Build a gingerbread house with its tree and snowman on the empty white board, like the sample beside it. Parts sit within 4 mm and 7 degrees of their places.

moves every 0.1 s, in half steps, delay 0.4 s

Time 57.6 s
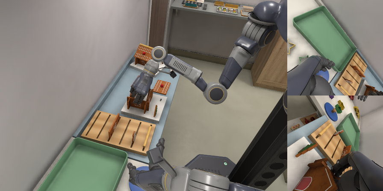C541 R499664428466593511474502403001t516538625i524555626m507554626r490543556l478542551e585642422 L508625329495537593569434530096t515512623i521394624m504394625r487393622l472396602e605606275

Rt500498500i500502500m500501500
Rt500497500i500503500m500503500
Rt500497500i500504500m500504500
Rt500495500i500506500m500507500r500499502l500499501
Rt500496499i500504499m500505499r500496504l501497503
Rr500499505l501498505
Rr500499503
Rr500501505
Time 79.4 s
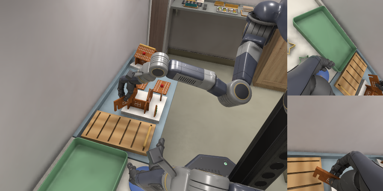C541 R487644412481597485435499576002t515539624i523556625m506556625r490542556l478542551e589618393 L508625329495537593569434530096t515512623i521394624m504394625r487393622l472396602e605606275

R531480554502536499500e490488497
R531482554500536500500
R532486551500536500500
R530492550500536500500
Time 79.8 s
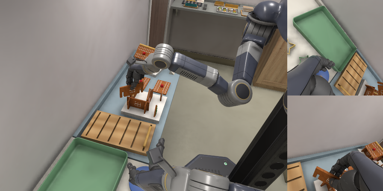C541 R493638424477597491459499591002t515539624i523556625m506556625r490542556l478542551e589618393 L508625329495537593569434530096t515512623i521394624m504394625r487393622l472396602e605606275

R528498546500536500500
R525504541502534499500
R521510537502530499500
R516518530500528500500
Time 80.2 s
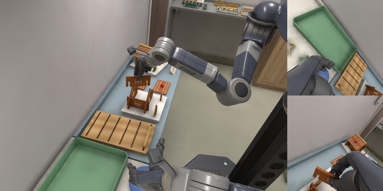C541 R500635435476597498486499599002t515539624i523556625m506556625r490542556l478542551e588616392 L508625329495537593569434530096t515512623i521394624m504394625r487393622l472396602e605606275

R515526524500526500500
R512534516500524500500e493504507
R508538511500520500500e495504506
R505534507500512500500
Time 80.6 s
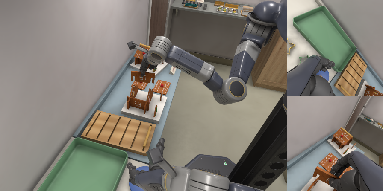C541 R505636444476597504511498599002t515539624i523556625m506556625r490542556l478542551e585617394 L508625329495537593569434530096t515512623i521394624m504394625r487393622l472396602e605606275

R502528503
R501514502
hold
hold
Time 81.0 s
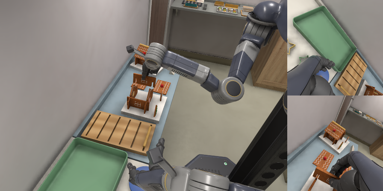C541 R506644447477597508527498596002t515539624i523556625m506556625r490542556l478542551e584618396 L508625329495537593569434530096t515512623i521394624m504394625r487393622l472396602e605606275

R502506503499500498500
R501512504t500510496r500501499
R501516504
R501520502
R501524502
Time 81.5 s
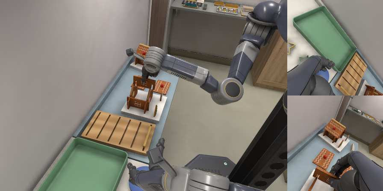C541 R506647447477597509528498596002t515539624i523556625m506556625r490542556l478542551e584620397 L508625329495537593569434530096t515512623i521394624m504394625r487393622l472396602e605606275

R502524503
R502520503
R503518500
R503512500
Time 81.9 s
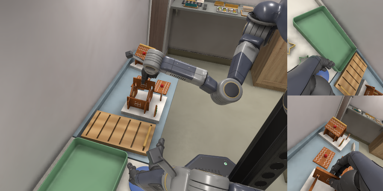C541 R506651448478597508528498596002t515539624i523556625m506556625r490543556l478542551e584621398 L508625329495537593569434530096t515512623i521394624m504394625r487393622l472396602e605606275

R503508500
hold
R502504499
R502506499
